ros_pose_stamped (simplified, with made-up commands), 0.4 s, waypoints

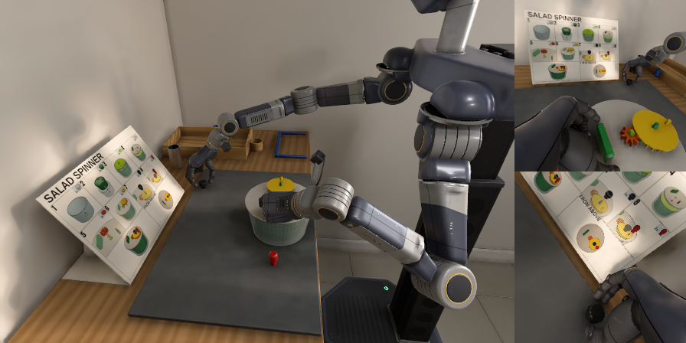R 733 -65 40, 0 0 -100, 92 40 0, 39, tips 15 20 124, 23 74 125, 6 74 125, -10 40 66, -21 39 59. L 437 187 140, 1 -68 -73, -100 -1 0, 49, tips 15 -3 125, 15 -90 126, 6 -43 74, -10 -40 66, -22 -39 59. Base. Camera 408 833 637, 11 -85 -51, -99 -12 -2
right_pose: {position: {x: 0.7327, y: -0.0654, z: 0.0401}, orientation: {x: 0.550, y: 0.835, z: 0.000, w: 0.000}}
right_gripper: {position: 0.0390}
right_thumb: {thumb_x: 0.0151, thumb_y: 0.0196, thumb_z: 0.1244}
right_index: {index_x: 0.0234, index_y: 0.0737, index_z: 0.1254}
right_middle: {middle_x: 0.0059, middle_y: 0.0736, middle_z: 0.1253}
right_ring: {ring_x: -0.0099, ring_y: 0.0400, ring_z: 0.0658}
right_little: {little_x: -0.0214, little_y: 0.0386, little_z: 0.0591}
left_pose: {position: {x: 0.4366, y: 0.1873, z: 0.1398}, orientation: {x: 0.660, y: -0.656, z: 0.262, w: 0.257}}
left_gripper: {position: 0.0486}
left_thumb: {thumb_x: 0.0153, thumb_y: -0.0032, thumb_z: 0.1245}
left_index: {index_x: 0.0150, index_y: -0.0903, index_z: 0.1259}
left_middle: {middle_x: 0.0062, middle_y: -0.0433, middle_z: 0.0740}
left_ring: {ring_x: -0.0098, ring_y: -0.0400, ring_z: 0.0657}
left_little: {little_x: -0.0216, little_y: -0.0390, little_z: 0.0594}
base: {forward: 0.0000, left: 0.0000, turn_left: 0.000}

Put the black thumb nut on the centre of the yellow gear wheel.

right_pose: {position: {x: 0.7329, y: -0.0655, z: 0.0404}, orientation: {x: 0.550, y: 0.835, z: 0.000, w: 0.001}}
right_gripper: {position: 0.0374}
right_thumb: {thumb_x: 0.0151, thumb_y: 0.0217, thumb_z: 0.1244}
right_index: {index_x: 0.0234, index_y: 0.0717, index_z: 0.1254}
right_middle: {middle_x: 0.0059, middle_y: 0.0715, middle_z: 0.1253}
right_ring: {ring_x: -0.0100, ring_y: 0.0401, ring_z: 0.0656}
right_little: {little_x: -0.0212, little_y: 0.0386, little_z: 0.0589}
left_pose: {position: {x: 0.4366, y: 0.1877, z: 0.1394}, orientation: {x: 0.660, y: -0.656, z: 0.261, w: 0.257}}
left_gripper: {position: 0.0446}
left_thumb: {thumb_x: 0.0153, thumb_y: -0.0063, thumb_z: 0.1247}
left_index: {index_x: 0.0151, index_y: -0.0869, index_z: 0.1257}
left_middle: {middle_x: 0.0062, middle_y: -0.0434, middle_z: 0.0736}
left_ring: {ring_x: -0.0098, ring_y: -0.0406, ring_z: 0.0661}
left_little: {little_x: -0.0215, little_y: -0.0390, little_z: 0.0599}
base: {forward: -0.0001, left: 0.0001, turn_left: 0.000}
